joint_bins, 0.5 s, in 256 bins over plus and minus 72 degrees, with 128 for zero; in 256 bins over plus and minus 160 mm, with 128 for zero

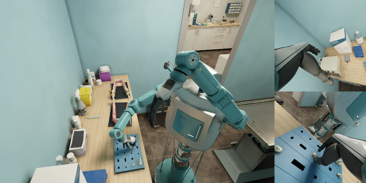R joints 49 38 -54 64 89 -103 -124, 401 -297 55, -1 0 -100, -80 60 1, 14, tips 15 26 125, 15 67 126, 6 44 74. L joints 139 -15 -66 18 71 -102 33, 485 -5 693, 8 0 -100, -100 0 -8, 96, tips 15 12 123, 21 -106 124, 4 -106 125. Torso joints 487. Base. Camera 873 234 1108, -59 -56 -58, -69 73 -1

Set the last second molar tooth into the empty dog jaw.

127 126 127 123 126 130 125 30 129 131 128 128 125 128 128 128 128 128 128 128 127 128 128 128 255 128 128 128 128 128 128 128 128 128 128 128 128 128
